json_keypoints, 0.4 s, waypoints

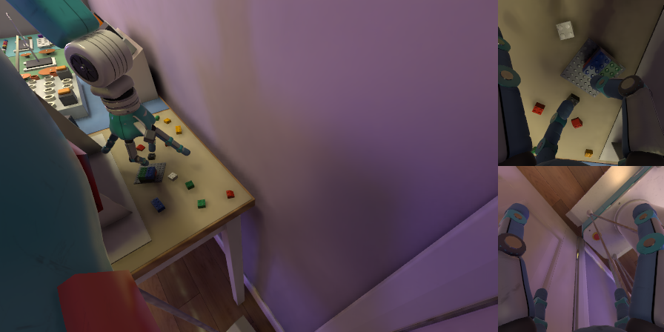R 122 -222 671, -1 0 -100, 0 100 0, 126, tips 0 -73 123, 72 0 123, 0 72 123, -72 0 123. L 213 493 853, 3 4 -100, -70 -72 -6, 31, tips 0 23 123, 92 0 112, 0 -22 124, -95 0 110. Base. Head 47 45. Camera 131 60 1186, 48 52 -71, 73 -68 0
{"right": {"points": [123.1, -221.4, 790.8, 121.9, -294.6, 670.9, 121.7, -148.5, 670.8], "thumb": [0.0, -72.6, 123.2], "index": [72.4, 0.0, 123.3], "middle": [0.0, 72.4, 123.3], "ring": [-72.4, 0.0, 123.3]}, "left": {"points": [209.0, 487.7, 972.7, 195.4, 474.7, 851.4, 230.9, 511.2, 854.3], "thumb": [0.0, 22.6, 123.2], "index": [92.0, 0.0, 112.2], "middle": [0.0, -21.7, 124.3], "ring": [-95.0, 0.0, 109.7]}, "base": [0.0, 0.0, 0.000], "head": [0.820, 0.785]}

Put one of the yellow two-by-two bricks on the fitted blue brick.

{"right": {"points": [122.9, -221.5, 790.5, 121.7, -294.6, 670.6, 121.5, -148.5, 670.5], "ring": [-72.3, 0.0, 123.3]}, "left": {"points": [300.1, 611.0, 965.9, 280.9, 602.6, 845.5, 323.0, 621.5, 846.3], "thumb": [0.0, 19.7, 123.3], "index": [95.8, 0.0, 108.4], "middle": [0.0, -20.2, 123.5], "ring": [-96.4, 0.0, 108.2]}, "base": [0.1, 0.0, 0.000], "head": [0.818, 0.784]}
